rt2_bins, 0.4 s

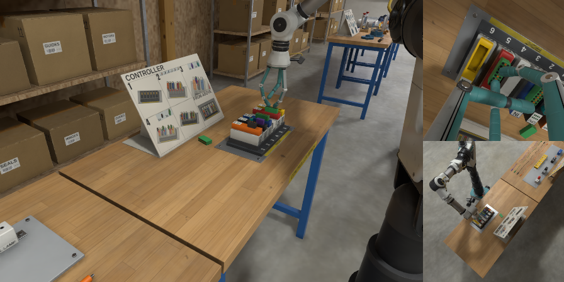R 303 -608 984, 0 0 -100, 34 94 0, 43, tips 0 53 154, 10 11 200, -13 11 201. Base. Camera 288 504 1398, 20 -86 -48, -97 -24 2

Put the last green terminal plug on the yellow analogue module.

0 129 128 135 128 128 128 191 128 128 128 132 126 127 127 125 126 128 128 128
